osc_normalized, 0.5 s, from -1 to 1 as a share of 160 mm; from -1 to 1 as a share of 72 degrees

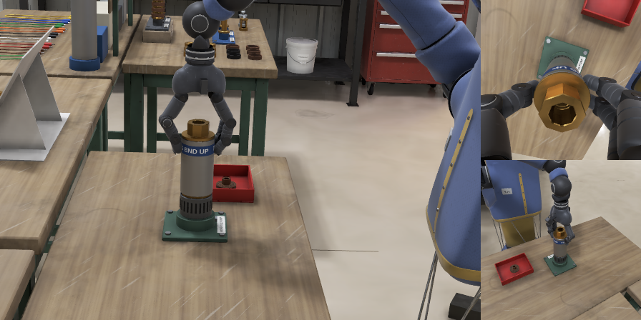R 711 120 199, 0 0 -100, -93 -36 0, 61, tips 0 -42 176, 15 41 178, -15 42 178. Camera 491 1727 750, 7 -94 -34, -99 -10 5

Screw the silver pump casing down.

[-0.001, -0.007, -0.002, -0.001, 0.004, -0.770, 0.40, 0.000, 0.000, 0.000, 0.000, 0.000, 0.000, 0.000, 0.000, 0.000]
